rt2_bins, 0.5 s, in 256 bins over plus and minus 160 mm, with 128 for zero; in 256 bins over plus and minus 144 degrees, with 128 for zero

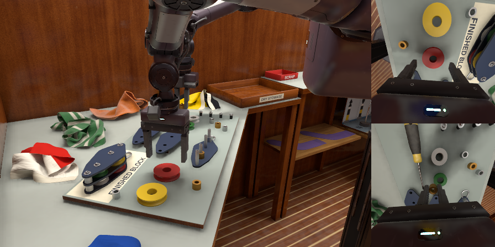R 515 -186 102, 0 0 -100, -100 -1 0, 21. L 453 142 77, 0 0 -100, 100 1 0, 84. Base. Camera 223 736 416, 27 -89 -37, -96 -29 0

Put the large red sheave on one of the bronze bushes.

0 67 203 130 128 128 128 233 128 129 119 128 128 128 61 128 128 128
